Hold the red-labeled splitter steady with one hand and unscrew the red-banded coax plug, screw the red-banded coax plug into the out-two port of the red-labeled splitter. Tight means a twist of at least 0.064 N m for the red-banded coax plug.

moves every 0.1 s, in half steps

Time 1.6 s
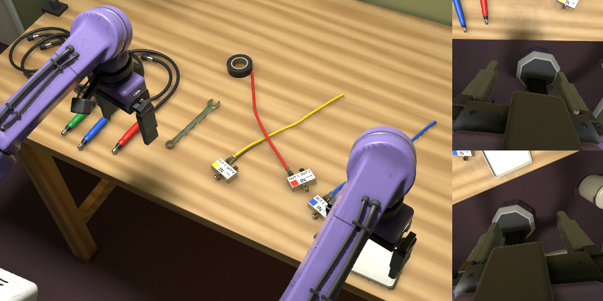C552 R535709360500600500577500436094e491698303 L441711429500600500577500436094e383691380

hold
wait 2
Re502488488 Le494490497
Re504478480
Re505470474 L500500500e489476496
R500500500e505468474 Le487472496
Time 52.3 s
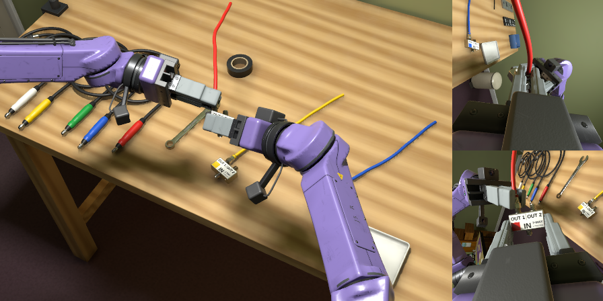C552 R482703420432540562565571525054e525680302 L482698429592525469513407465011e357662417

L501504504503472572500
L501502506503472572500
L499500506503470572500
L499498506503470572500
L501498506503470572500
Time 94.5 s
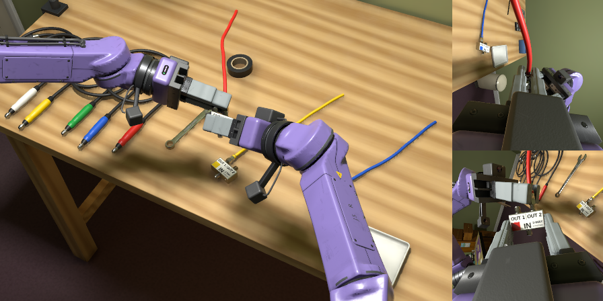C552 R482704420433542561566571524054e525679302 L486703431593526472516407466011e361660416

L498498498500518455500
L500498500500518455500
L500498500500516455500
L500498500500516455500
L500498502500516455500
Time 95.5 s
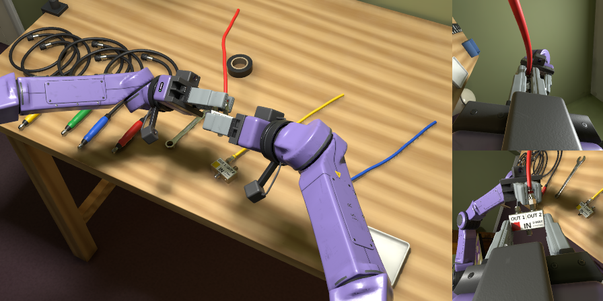C552 R482704421434542562567571524054e524679303 L486701431580467450449419472011e368693426

L497496504499508469500
L497496504
hold
hold
L497498504500500498500
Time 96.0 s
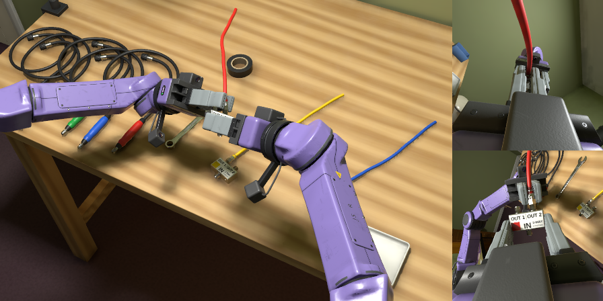C552 R482703420433541562566571524054e524679303 L486701431575459448440424473011e372698426

hold
hold
hold
hold
L499498506498492520510
L499498508500484545506
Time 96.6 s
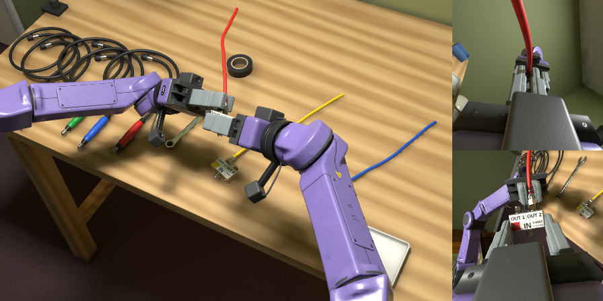C552 R482704421433541562566571525054e525679303 L486701431576461448442423473016e372697426

L499498508501472575500
L497502504502466598500
L497506506502460612500e452326453
L498506510503456618500
L500502512505454619500
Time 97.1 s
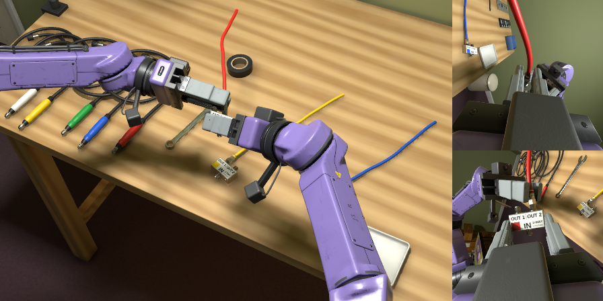C552 R482704420433541562566571524054e525679303 L486702432592522468510406467017e361667420

L497496514506454621500
L496494509506452623500
L498496502506452625500
L499502492506456615500
L501510486504464598500
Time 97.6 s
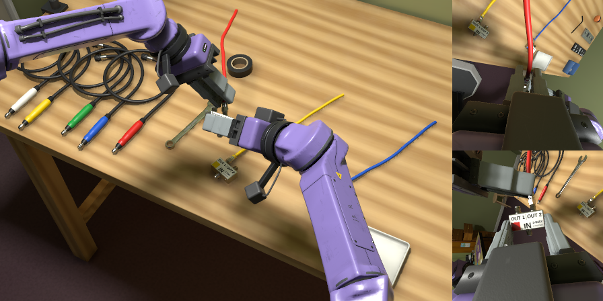C552 R482703420433541562566571524054e525679303 L485702434547588494586453483017e393639387

L499512486503474574500
L496510487503484551500
L496506491501492531500
R498498500
hold
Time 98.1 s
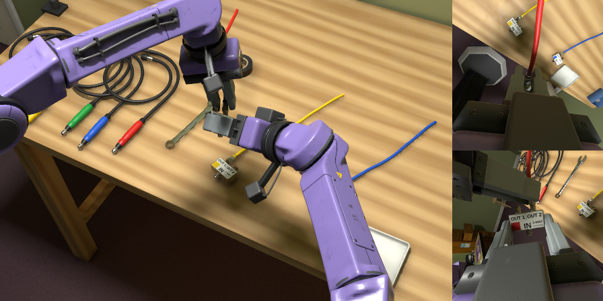C552 R482704420433541562566571524054e525679302 L484704432512599499599488495017e410647383

L500502498500500502500
L500502498
hold
L500500498500500500491
L500500498500500498500
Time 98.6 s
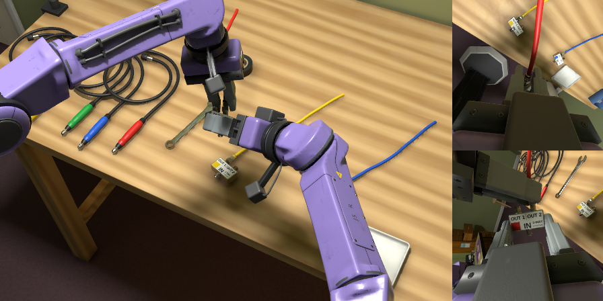C552 R482704420433541562566571524054e525679303 L484704432511599499599489495017e410648383

L500500498499502494500
L498500498500508480500
L496500497498512465500
L496498497499518449500
L499498496499522437500
